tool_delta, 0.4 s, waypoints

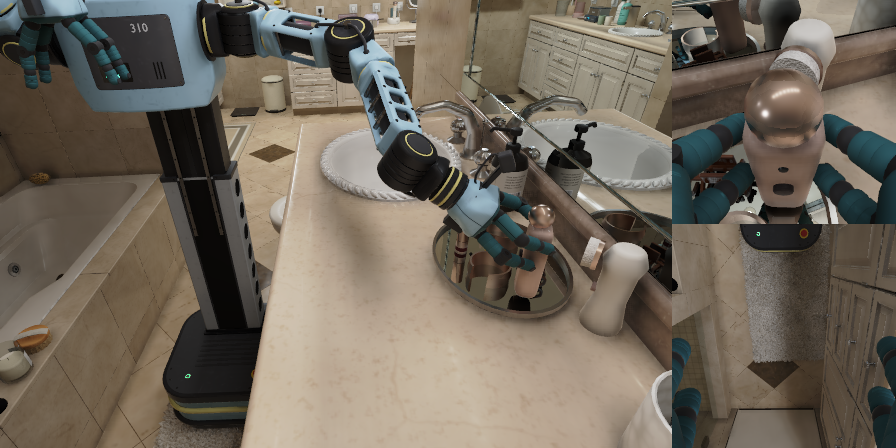R -424 132 680, 0 100 0, 100 0 1, 112, tips 19 -66 131, 19 66 131, -19 66 131, -19 -66 131. L 271 354 477, 82 50 -28, -33 0 -95, 38, tips 19 27 130, 19 -27 131, -19 -27 131, -19 27 131. Camera 1420, -2 54 84, 100 5 0

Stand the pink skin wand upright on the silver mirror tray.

R500500500500500500500 L491499505499500501485t500485496i500524492m500525491r500475492
